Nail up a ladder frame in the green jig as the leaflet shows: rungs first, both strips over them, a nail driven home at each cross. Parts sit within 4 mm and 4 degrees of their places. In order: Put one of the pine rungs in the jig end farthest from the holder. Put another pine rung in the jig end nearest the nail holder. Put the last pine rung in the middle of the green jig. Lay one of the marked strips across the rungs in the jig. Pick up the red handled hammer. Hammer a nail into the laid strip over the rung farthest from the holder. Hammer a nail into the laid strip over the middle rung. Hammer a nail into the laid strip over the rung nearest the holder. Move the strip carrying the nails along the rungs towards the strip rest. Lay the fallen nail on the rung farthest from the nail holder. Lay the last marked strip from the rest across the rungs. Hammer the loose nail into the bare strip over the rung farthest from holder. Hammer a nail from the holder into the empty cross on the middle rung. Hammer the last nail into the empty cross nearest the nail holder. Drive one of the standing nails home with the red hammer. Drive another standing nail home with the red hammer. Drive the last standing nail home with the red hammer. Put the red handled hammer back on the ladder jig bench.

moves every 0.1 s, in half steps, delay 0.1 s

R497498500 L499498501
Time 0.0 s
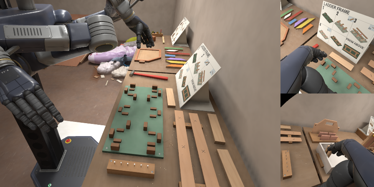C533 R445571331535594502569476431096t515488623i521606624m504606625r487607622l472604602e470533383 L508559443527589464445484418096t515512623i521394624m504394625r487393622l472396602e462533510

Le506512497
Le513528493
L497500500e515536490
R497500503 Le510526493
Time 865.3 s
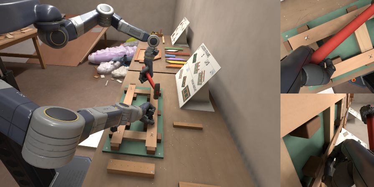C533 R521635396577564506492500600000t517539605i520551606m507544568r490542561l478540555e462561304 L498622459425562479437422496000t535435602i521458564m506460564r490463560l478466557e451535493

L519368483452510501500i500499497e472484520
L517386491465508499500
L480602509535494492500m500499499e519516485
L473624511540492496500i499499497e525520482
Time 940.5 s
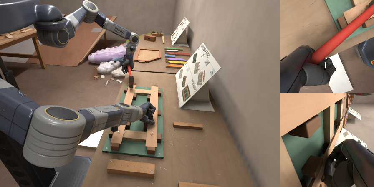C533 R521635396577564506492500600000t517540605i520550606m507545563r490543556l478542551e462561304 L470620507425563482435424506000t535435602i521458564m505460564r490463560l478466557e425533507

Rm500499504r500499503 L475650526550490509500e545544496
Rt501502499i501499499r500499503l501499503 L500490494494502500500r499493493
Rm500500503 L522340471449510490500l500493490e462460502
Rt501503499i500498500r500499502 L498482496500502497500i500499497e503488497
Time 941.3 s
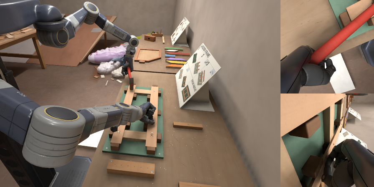C533 R521635396577564506492500600000t518540606i520550606m506544566r490542559l478541553e462561304 L469624508424563484436423501000t535435602i520457564m505460564r490463560l478466557e426535507

Rm500501498r500501498l500500499 L477652525551492507500e547544495
Rt501506497l500500499 L482618519536494506500i500499497e535536498
L512434487477506495500e477484503
Ri499496498 L519332471450510491500e460454501
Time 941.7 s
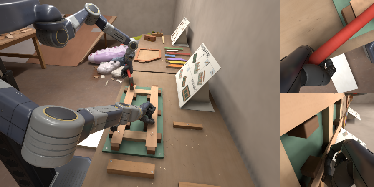C533 R521634396576564507492499600000t517540606i521549606m506545563r490543556l478541551e462561304 L468632509424564487436423495000t534436603i520458563m505459564r490464560l478466558e428536507

L514382474463508492500i501499497e470488505
Rt501505498i499497498m500500499r500501499l500501499 L493540504513498501500m501499498e499530507
Rt501502500i500499500m500499500r499500500l501500500 L477668530554488510500e535552501
Ri501500500m500499502r500499502l501499502 L484626523540492508500
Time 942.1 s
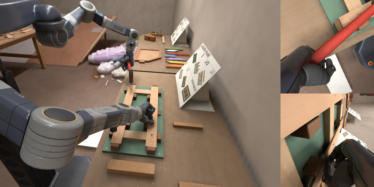C533 R521635396577564506492500600000t517540606i519550607m506545563r490543556l478542551e462561304 L469625508424563485436423500000t535435602i521458564m505460564r490463560l478466557e423534508

Rt501501499m500499504r500498503 L512424484473504494500e482482502
Rr500499503l500499502 L519336471449510490500i500498498e465458502
Rm500500502l500499502 L497504500507500498500m500500498r500493493e503502500
Rm500500501 L477654527553490509500e540544496
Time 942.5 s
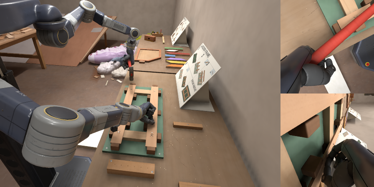C533 R521635396577564506492500600000t517539606i520551607m506544566r490542559l478540553e462561304 L470617507425564481434425508000t535435602i521458563m506460564r490463560l478466557e422533508

Rm500500501r500500501 L497512500501500501500e506506500
Rm500500501 L523338470447510488500m499499498e468458502
L501462493493502496500i499499497r499493493e496484499
L475654526551490507500e542546496
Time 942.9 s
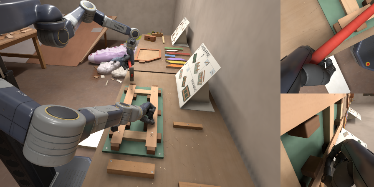C533 R521635396577564506492500600000t517539605i520550606m506544568r490542560l478540555e462561304 L471616506426564480434426509000t535435602i521458564m505460564r491463560l478466557e422533508

L490558507516496504500e513522501
L525346471449510490500r499493493e468464502
L508422488480504495500e484474499
L479636522547492506500e540542496
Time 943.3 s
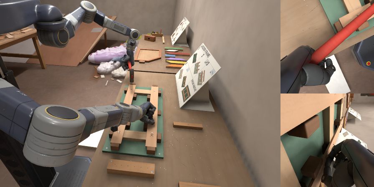C533 R521635396577564506492500600000t517539605i520550606m506544568r490542560l478540555e462561304 L471616506425563480434425509000t534435602i520458564m505460564r490463560l478466557e423533508

L483596515527494506500i501499497m500499499e523530499
L519370474453510491500e473470502
L514388483469508492500m501499499r499493493e475468501
L483602515535494503500e528528497
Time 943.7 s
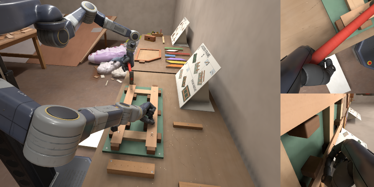C533 R521635396577564506492500600000t517539605i520550606m506544568r490542560l478540555e462561304 L471617507425563480435425509000t535435602i521458564m505460564r490463560l478466557e423534508

L479624522538492506500
L514412483470508494500e479480502
L516362477459508491500i500499498e470464502
L490552504518496501500e518514498
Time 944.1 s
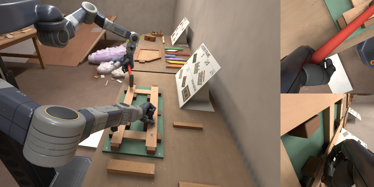C533 R521635396577564506492500600000t517539605i520550606m506544568r490542560l478540555e462561304 L470619507425563481435424507000t535435602i521458564m506460564r490463560l478466557e424535508

L478644526545490507500e541544498
L505466491486504497500e494494500
L521346473452510490500m499499498e466458501
Ri499501501 L496504499506500500500i500499497e504500498
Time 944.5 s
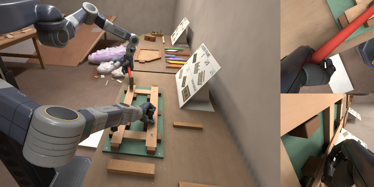C533 R521635396577564506492500600000t517539605i520550606m506544568r490542560l478540555e462561304 L470621507424563482435424505000t535435602i521458564m506460564r490463560l478466557e425535508

L475652526550490509500i500499497e541548498
L497514500501500501500e503506500
L526318467440512487500e463454501
Rt501504499i501498500 L519328468447512488500
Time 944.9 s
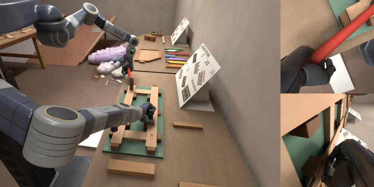C533 R521635396577564506492500600000t517539605i520550606m507544568r490542560l478540555e462561304 L470623508424563483436423503000t535435602i521457565m505460564r490463560l478466557e425536508

Rt501506498i501496499m500500498r500500498l501501499 L504428482476506493500
Ri501495498m500500497r500501497l501501498
Rm500500497 L500498500i500499496
Rt501505498i500495498m500501498r500501498l500501498 Ll500493491
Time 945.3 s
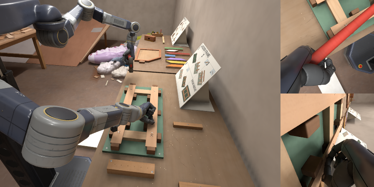C533 R521634396577564506492500600000t517540605i521550606m507544565r490542558l479541553e462561304 L471608504425562476434427519000t535435602i521458564m505460564r490463560l478466557e422531508

Rm500501498r500501498 Lm501498498
Rt501506498i500495498 L496518502504498498500i500500496
Rt501506497l500500499 L484630523541490506500e520532502
Rt501501499i500499500m500500499r500500499 L470720540570486511500e549558497
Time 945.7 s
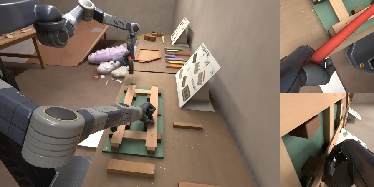C533 R521635396577564506492500600000t517540606i520550607m507545563r490543556l478542551e462561304 L471613505425563478434426512000t535435602i521458564m506460564r490463560l478466557e422531508

Rt500501499m500500501r500499501l501500501 L489564509518498501500m500499498e511516500
Rm500499503r500499503l501499502 L520344467447510486500e460460504
Rm500499504r500499503l501499503 L507420484479504493500i500499497r499493493e482478502
Rr500499502 L481636523547492506500e540542496
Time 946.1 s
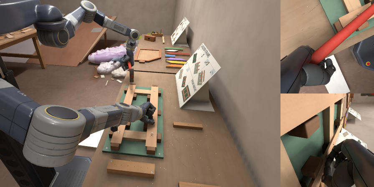C533 R521635396577564506492500600000t517539606i520550607m507544565r490542558l479541553e462561304 L471616506425563479434425509000t535435602i521459563m506459564r490463560l478466558e423533508

Rt501502499i500499499m500500502 L485596516527496506500e524528498
Rr500500501l500500501 L519368474454510490500i500498498e470466502
L512386481467508491500e473466502
Rt501502500i500500501 L483598515535494503500m499499498e528526497
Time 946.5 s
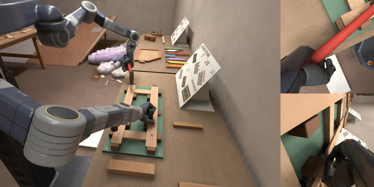C533 R521635396577564506492500600000t517539605i520550606m507544568r490542560l479540554e462561304 L471617507425563480434425508000t535435602i521458563m506460564r490463560l478466558e424534508

L481624520537492508500
L514412483467508494500e479482502
Rt500502499i500499500m500500501 L516362477459508491500r499493493l500494490e468462502
Rt500505497i500497499m500500499 L490552504521496501500m500500498l499493490e516514498
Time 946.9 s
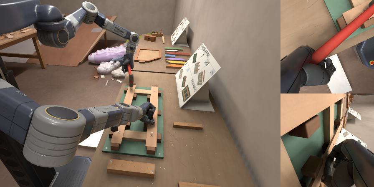C533 R521635396577564506492500600000t517539606i520550606m507544568r490542560l478541555e462561304 L470619507425563481435425507000t535435602i520458564m505459564r490463560l478466558e424534508

Rt501507497i501495498m500500498r500500498l500500498 L478642523545492507500e538544498
Rm500500497r500501497l500501498 L505462491484504499500e494494500
Ri500495498m500500497l500501498 L519346474452510490500e466456501
Rr499501498l500501498 L496506499506500497500m501499498l500493490e504496498
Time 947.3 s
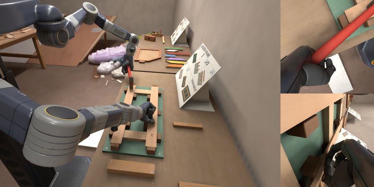C533 R521634397577564506492500600000t517540605i521549606m507544565r490542558l478541553e462561304 L470621508424563481435424505000t535435602i521458564m505460564r490463560l477466557e425535508

Rm500501498 L477654525550490509500e542546496
L499512499500500503500e506510500
Rt501503499i501498499m500501498r500501498l500501499 L523340470447512488500i501498497e462460502
Rt501502500i500499500m500500501r501500500l501500500 L501462493493504496500e492488500
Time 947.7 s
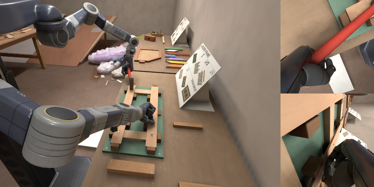C533 R521635396577564506492500600000t517540605i520550606m507545563r489543556l478542551e462561304 L470624508424563482436423503000t535435602i521457564m506460564r490463560l478466557e426536508

Rt501501499m500499503r500499502l501499502 L475652526551490507500e542544496
Rt501501499i500499499m500499504r500499503l501498503 L490556507516496504500i500499497l500493490e517518500
Rm500499503r500499503 L523346470449510490500e465462502
Rt500503499m500500502l500499502 L507422487480504495500e483478500
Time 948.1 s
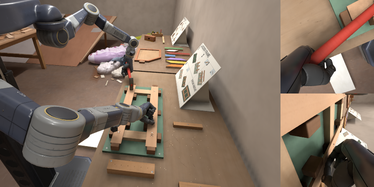C533 R521635396577564506492500600000t517539605i520550606m507544566r490542558l478541553e462561304 L469626508424563484436423501000t535435602i521457564m506460564r490463560l478466557e426536508

Rt501505498i501497499 L478638523547492506500m499499498e540542496
Rt501507498i501495498m500500499r500500499l500501499 L483596515527496506500e525532499
Rm500500497r500501498l501501498 L521370473453510491500e470470502
Rt501506498i500495498r500501497l501501498 L512388481469506492500m500499499r500493493e475466501
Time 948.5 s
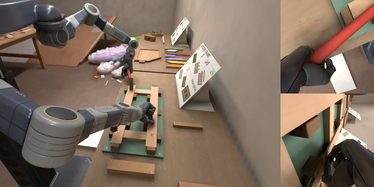C533 R521635396577564506492500600000t517540605i520550606m507544566r490542559l478541554e462561304 L469629508424563485437423499000t535435602i521458564m505459564r490463560l478466557e427537507

Rm500501498l500501498 L483600515535494503500r500493493e531528496
Rm500501498 L479624519537494508500i499499497
Rr499501499 L512414481467508494500e479480502
Rt501501499i501499500r499501499l500500499 L516362477459508491500i500498498
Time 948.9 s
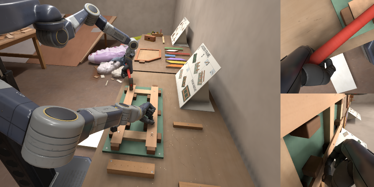C533 R521635396577564506492500600000t517540606i519550607m507545563r490543557l478542551e462561304 L468631508423563486437422498000t535435602i520458563m505459564r490463560l478466557e427537507

Rm500499502r500500501l501499501 L492552506521496501500e518516498
Rm500499503r500499502l501499502 L478644523545490507500e540540496
Ri500499499m500499504r500499503l501499503 L505464491486504497500e492492500
Rr500499502 L521346473452510490500m501499498r499493493l500493490e463464504
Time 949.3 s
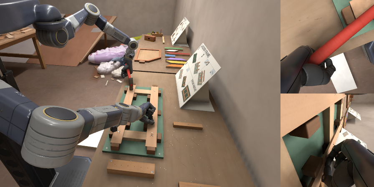C533 R521635396577564506492500600000t517539606i520550606m507544565r490542558l479541553e462561304 L468633509423563487437422496000t535435602i521458564m505459564r491463560l478466557e428536507

Rr500499502 L496506499506500500500e504500498
Rm500500501l500500501 L475654526550490509500e544542495
Rt500501499i500499500 L497514500501500501500i500499497e503506500
L523340470447510488500e462460502
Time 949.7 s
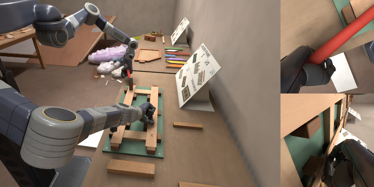C533 R521635396577564506492500600000t517539605i520551606m507544567r490541560l479540554e462561304 L467635509423563488438422494000t535436602i521458564m506460564r490464560l478466558e428536507

Rt501503499i500499500m500500501 L501462493493502496500m499500498e492488500
Rt501506498i500497499m500500499r500500499 L477652525551492507500r499493492e547544495
Rt501506498i501495498m500501498r500501498l500500498 L490556507516498504500i500499497e517518500
Rt501506498m500500497r500501497l500501498 L523346470449510490500e463464504
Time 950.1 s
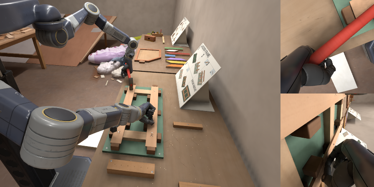C533 R521635396577564506492500600000t517540605i520551606m507544567r490541560l478540555e462561304 L467635509423563489438422493000t535436603i520458563m505460564r490464559l478466558e428536507

Rm500500497l500501498 L507422487480504495500e482480502
Ri500495498m500500497r500501498l500501498 L478638523547492506500e542544496
Rt501506497m500501498r500501498 L483596515527494506500r498493493e525532499
L521370473453510491500e472466501
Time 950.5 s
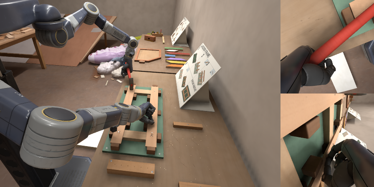C533 R521634396577564506492500600000t517540606i521550607m507544563r490543557l478542552e462561304 L467635509423563488438422492000t535436603i520458563m505460564r490464559l478466558e427536507

L512388481469508492500m500499499
L483602515535494503500l499493490e528528497
Rt501504498i500497498m500501499r500501499l500500499 L479624519537492508500r499493493
Rt500501499i499499499m500500501r500500501l501500500 L515412481469508495500m501498498e479482502
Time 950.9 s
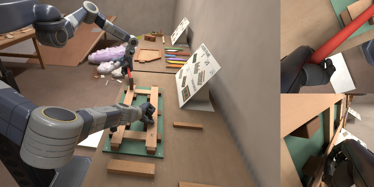C533 R521635396577564506492500600000t517540606i520550607m507545563r490543556l478542551e462561304 L467634509423563488438422493000t535435602i520458563m505460564r490464560l477466557e427534507

Ri499500500m500499503r500499502l501499502 L525302465439514486500r500493493l500493490e459452502
Rm500499504r500498503l501499503 L513366471459510488500
Rr500499503 L500460489484502496500m500499498
Ri501499500m500500502l500499502
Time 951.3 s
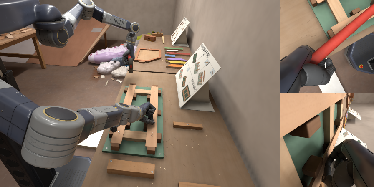C533 R521635396577564506492500600000t517539606i519551607m507544566r490542558l478541553e462561304 L471608504426562476433428518000t535435602i521458564m506460564r490463560l478466557e422529507

L500498500
hold
Rm500500501 Ll500493491
hold
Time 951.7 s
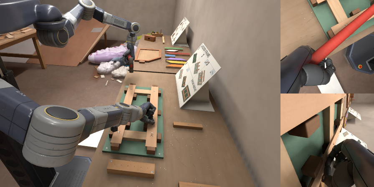C533 R521635396577564506492500600000t517539606i520551607m507544567r490542560l478540554e462561304 L471608504425562475434428519000t535435602i521458564m506460564r490463560l478466557e422529507

hold
L482624524543492508500l501493490e525526499
L469728547580486512500e561556494
L485610522537496505500m499499498e531528496
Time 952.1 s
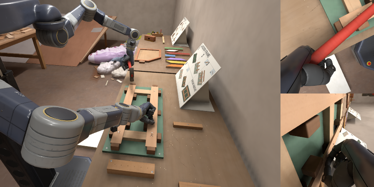C533 R521635396577564506492500600000t517540606i520551607m507544568r490542560l478540554e462561304 L468627508423562486437422499000t535435602i521458564m506460564r490463560l478466557e424531507

L512418484474506492500l500493490e475476503
L518330470450510488500e458458504
Rr500499501 L512384476464508491500m500499498e469492506
L493542507513498501500i501499497e502532507
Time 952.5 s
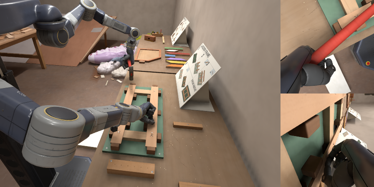C533 R521635396577564506492500600000t517539606i520551607m507544568r490542560l478540554e462561304 L471613506425563480434426511000t534435602i520458563m505460564r490463560l478466557e424530507

L477670530553488512500e537558502
L484624523540492508500e532538498
L511422483473504494500e482480502
Rl501500500 L519334468450510488500i500498498e465456502
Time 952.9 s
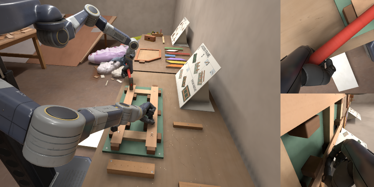C533 R521635396577564506492500600000t517539605i520550606m507544568r490541561l478540555e462561304 L468632509423562488438422495000t535436602i521458563m505459564r490464560l478466558e427538508

L499504499506500497500m501500498e504498498
L477654527550490509500l499493491e542544496
L496514502501500501500i499498498e504508501
L523340470447510488500e465462502
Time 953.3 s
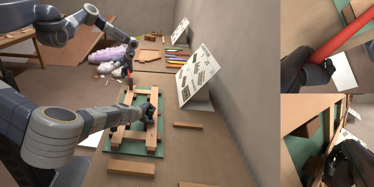C533 R521635396577564506492500600000t517539606i520550606m507544568r490541561l479540555e462561304 L468633509422562489438422494000t535435602i521458563m506460564r490464560l478466558e427537508

L503460494491502495500m500499498e492488500
L475652526551490507500e542544496
L490558507516496504500i500499497e517518500
L525346471447510488500e468464502
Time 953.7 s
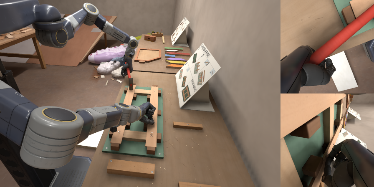C533 R521635396577564506492500600000t517540606i520551606m507544568r490541561l479540555e462561304 L467634509422562489438422492000t534435602i520457564m506460564r490464560l478465558e427537508

L508420488479506493500l500494490e483476500
L478638523547492506500m499499498e538544498
L483596515527494506500i501499497r499493493e524534501
L519368474453510491500e473470502
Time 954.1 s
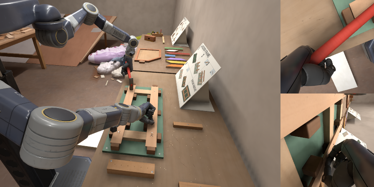C533 R521635396577564506492500600000t517540606i520551607m507544568r490541561l479540555e462561304 L467634509422562490438422492000t534435602i520458563m505460564r490464560l478466558e426536508

L514386483467508491500m500499499e475466501
Rt501502500 L485602516537494502500e527530498
L481626520538492506500e531538499
L512412481467506494500e482480502
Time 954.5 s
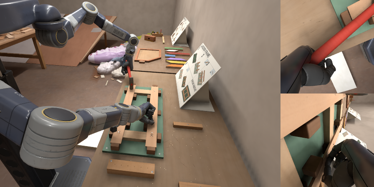C533 R521635396577564506492500600000t517540606i520551607m507544568r490541561l479540555e462561304 L467633509423563489438422493000t535435602i521458563m505460564r490463560l478466558e426535508

L516360477459508491500l500493490
L492552506520498500500e516514498
L478644523545492507500e538542498
L505464491484504499500e494496500
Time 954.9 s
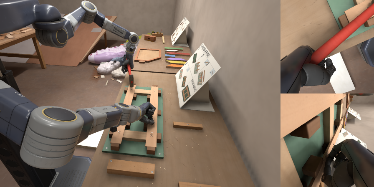C533 R521635396577564506492500600000t517540606i520551607m507544568r490541561l479540555e462561304 L468631509423563489437422495000t535435602i521458563m505460564r490463560l478466557e425534508

L521346473450510491500i499499497e466462501
Rt500501499 L496504499504500498500e501498499
L475652526551490507500m501499498e538544498
L497512500501500501500i500498497e504510501
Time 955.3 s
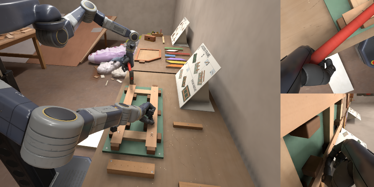C533 R521635396577564506492500600000t517539606i520551607m507544568r490541561l479540555e462561304 L468628509423563488437422497000t535435602i520458564m505459565r490463560l478466557e424533508

L523340470447510488500m500499498e465460502
L503462494491502495500e494488500
L475652526550490506500e542542496
L490556507514496505500e517520500
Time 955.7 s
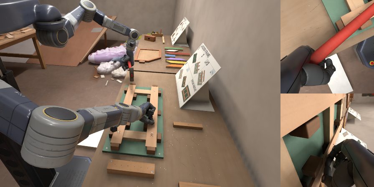C533 R521635396577564506492500600000t517539606i520551607m507544568r490541561l479540555e462561304 L469626509424563486436423498000t535435602i520458563m506459564r490463560l478466557e424532508

Rt501504499i500497499 L523346470447510491500l499493490e468466502
Rt501502499i500500501m500500499r500501499l500501499 L508422488479506493500i501499497e480478500
L478636523547492503500r500493492e535540498
Rl500500501 L483596515528494505500l500493490e524532501
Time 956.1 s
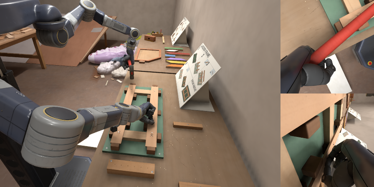C533 R521635396577564506492500600000t517539606i520551607m507544567r490541560l479540554e462561304 L469623508424563485436423501000t535435602i521458563m505460564r490463560l478466557e423532508

Rm500500501l500500501 L521370473453510491500e473470502
L514386483466508492500i500498498r499493493e475468501
Rt500502500 L485600516535494503500i500499497e528528497
Rr500500501 L479626519538492506500
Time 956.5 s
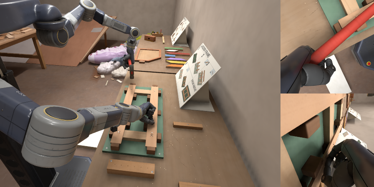C533 R521635396577564506492500600000t517539605i520551607m507544568r490542560l478541555e462561304 L470621508424563484435424503000t535435602i521458564m505460564r491463560l478466557e423531508

L512414481467506494500e479482502
L515362478459508491500e470464502
L492552506520498500500m500500498e518514498
L478644523545492507500e538542498
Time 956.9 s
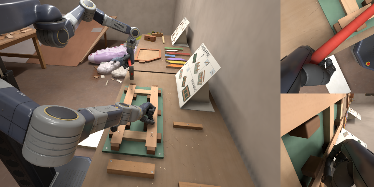C533 R521635396577564506492500600000t517539606i520551607m507544568r490542561l478541555e462561304 L470618507425564483435424505000t535435602i521458564m505460564r490463560l478466557e423531507

L505464491484504499500i499499497e492494500
L521346473452510490500e465462502
L496504499506500497500m500499498l499493491e503500500
L475654526550490509500e542544496
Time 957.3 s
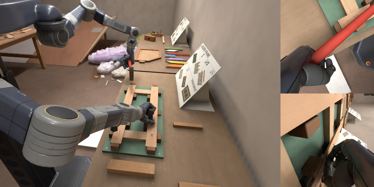C533 R521635396577564506492500600000t517539606i520550606m507544568r490542561l478541555e462561304 L471617507425564482434425508000t535435602i520458564m505460564r490463560l478466557e423531507

L497514500500500503500e506508500
L526318467439512489500r499493493e460458501
L519328468446510487500i501499497l500493490e470462499
L504430482m500498498
